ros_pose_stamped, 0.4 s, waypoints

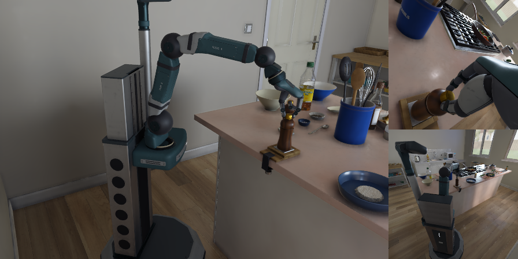R 593 -68 163, 0 0 -100, 99 -15 0, 10, tips 13 28 125, 19 61 126, 7 44 70. Base. Camera 457 -1208 578, -18 90 -41, 98 20 2
pose: {position: {x: 0.5932, y: -0.0675, z: 0.1627}, orientation: {x: 0.760, y: 0.650, z: 0.001, w: 0.000}}
gripper: {position: 0.0096}
thumb: {thumb_x: 0.0131, thumb_y: 0.0280, thumb_z: 0.1251}
index: {index_x: 0.0191, index_y: 0.0612, index_z: 0.1260}
middle: {middle_x: 0.0066, middle_y: 0.0439, middle_z: 0.0700}
base: {forward: 0.0000, left: 0.0000, turn_left: 0.000}

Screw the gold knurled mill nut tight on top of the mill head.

pose: {position: {x: 0.5929, y: -0.0678, z: 0.1628}, orientation: {x: 0.759, y: 0.651, z: 0.001, w: 0.000}}
gripper: {position: 0.0137}
thumb: {thumb_x: 0.0169, thumb_y: 0.0239, thumb_z: 0.1241}
index: {index_x: 0.0143, index_y: 0.0656, index_z: 0.1254}
